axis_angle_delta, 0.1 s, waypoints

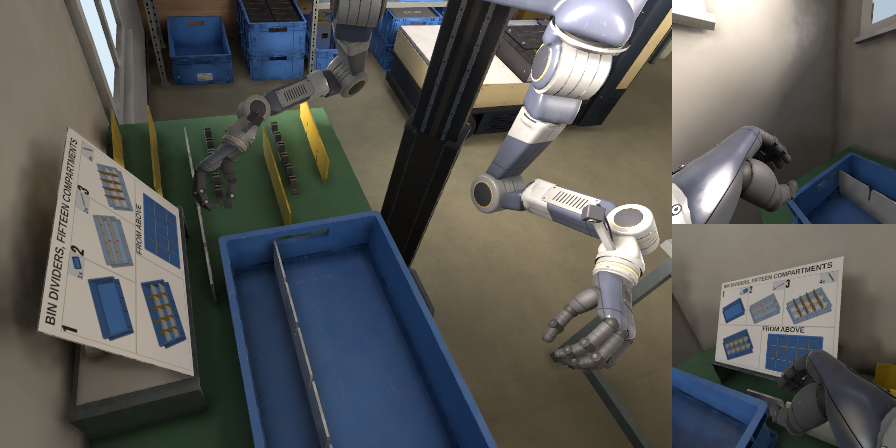R 424 -331 199, 53 52 -67, 77 -62 14, 24, tips 15 27 124, 21 67 125, 4 66 125, -13 67 122, -28 70 109. L 468 365 343, 59 -41 -69, -79 -44 -42, 25, tips 15 -27 124, 21 -67 125, 4 -67 125, -12 -67 122, -28 -70 109. Base. Camera 900 138 905, -61 -23 -76, -47 88 11

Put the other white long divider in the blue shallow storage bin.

right position: -4.4 -8.9 -0.4; rotation: 0.15 -0.27 0.95 1.6; gripper: 2.4; thumb: 0.0 0.0 0.0; index: 0.0 0.0 0.0; middle: 0.0 -0.1 0.0; ring: 0.0 -0.1 0.0; little: 0.0 0.0 0.0
left position: 0.0 0.0 0.0; gripper: 2.4; thumb: 0.0 0.0 0.0; index: 0.0 0.0 -0.1; middle: 0.0 0.0 0.0; ring: 0.0 0.0 0.0; little: 0.0 0.0 0.0
base: 0.0 0.0 0.0
